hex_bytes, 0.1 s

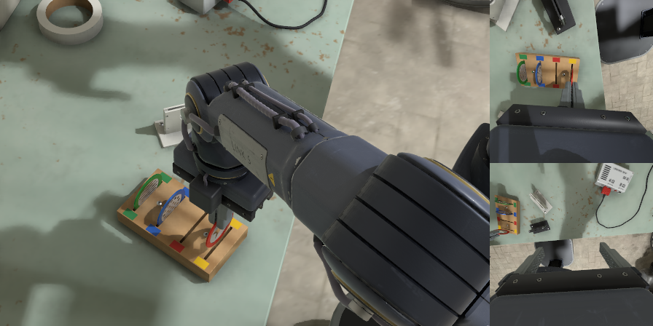R 109 600 752, 0 100 0, 26 0 96, 110. L 23 785 453, 0 100 0, 82 0 -58, 1. Camera 884, 6 83 56, 100 -7 0

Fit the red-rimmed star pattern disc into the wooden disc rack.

8008008008008008000007F9802831800800800FFB
